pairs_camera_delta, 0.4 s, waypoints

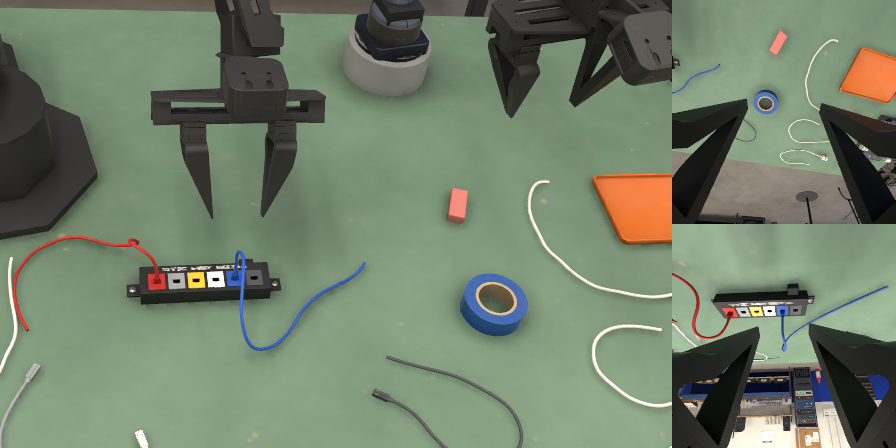R -89 -17 886, -3 96 28, 97 -4 25, 45. L 188 -110 870, -12 69 71, 92 -19 34, 66. Camera 1528, 15 -67 -73

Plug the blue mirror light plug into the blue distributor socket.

R: position x=+2 y=-27 z=-12 rotation rx=+7.0 ry=+0.4 rz=+1.9 | L: position x=+0 y=+0 z=+0 rotation rx=+0.1 ry=+0.0 rz=-0.1
